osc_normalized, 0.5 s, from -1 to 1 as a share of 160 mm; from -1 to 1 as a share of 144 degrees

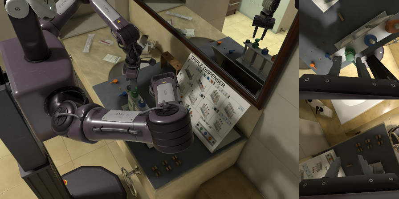R 439 -273 229, 24 -20 -95, -90 31 -29, 46. L 416 81 229, 0 0 -100, -62 -79 0, 36. Base. Camera 31 -716 1080, 35 58 -73, 87 -50 1

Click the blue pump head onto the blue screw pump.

[0.000, 0.002, 0.001, 0.000, 0.000, 0.000, 0.17, 0.046, 0.597, 0.026, -0.001, 0.000, 0.171, 0.23, 0.000, 0.000, 0.000]
